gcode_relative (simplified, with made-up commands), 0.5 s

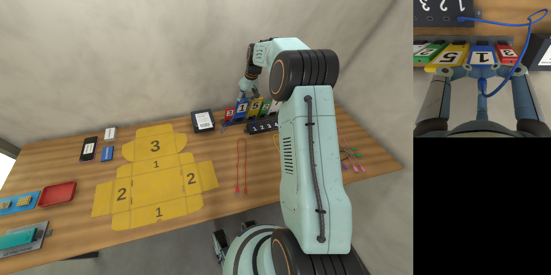R 620 -154 945, 7 0 -100, 50 86 3, 5, tips 0 -9 131, 7 2 130, -13 8 131. Base. Camera 42 193 1509, 56 -14 -81, -24 -97 0

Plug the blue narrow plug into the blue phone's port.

G91 G1 X0.0 Y0.1 Z-0.4 A0.0 B0.0 C0.0 S0.2
M100 (thumb) 0.0 2.7 -2.6
M100 (index) -2.2 -1.5 -2.3
M100 (middle) 2.7 -1.4 -2.3
